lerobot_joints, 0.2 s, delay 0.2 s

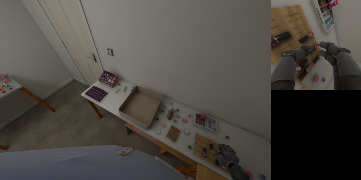R joints 59 83 -136 121 43 -47 104, 451 -597 98, 67 -25 -70, 51 -54 67, 20, tips 0 -22 177, 15 20 178, -15 21 178. Torso joints 935. Base. Camera 126 15 967, 61 22 -76, 33 -95 -1
{"j1.pos": 59.1, "j2.pos": 83.1, "j3.pos": -136.0, "j4.pos": 121.0, "j5.pos": 42.8, "j6.pos": -46.7, "j7.pos": 103.6, "grip.pos": 13, "thumb_x.pos": 0.0, "thumb_y.pos": -21.8, "thumb_z.pos": 177.1, "index_x.pos": 15.2, "index_y.pos": 20.3, "index_z.pos": 177.8, "middle_x.pos": -15.2, "middle_y.pos": 20.9, "middle_z.pos": 178.3, "t1.pos": 935.0, "forward.pos": 0.0, "left.pos": 0.0, "turn_left.pos": 0.0}

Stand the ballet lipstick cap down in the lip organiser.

{"j1.pos": 48.8, "j2.pos": 84.1, "j3.pos": -138.3, "j4.pos": 116.5, "j5.pos": 57.1, "j6.pos": -32.4, "j7.pos": 133.3, "grip.pos": 13, "thumb_x.pos": 0.0, "thumb_y.pos": -21.4, "thumb_z.pos": 177.2, "index_x.pos": 15.2, "index_y.pos": 20.5, "index_z.pos": 177.9, "middle_x.pos": -15.2, "middle_y.pos": 20.8, "middle_z.pos": 178.4, "t1.pos": 934.9, "forward.pos": 0.0, "left.pos": 0.0, "turn_left.pos": 0.0}
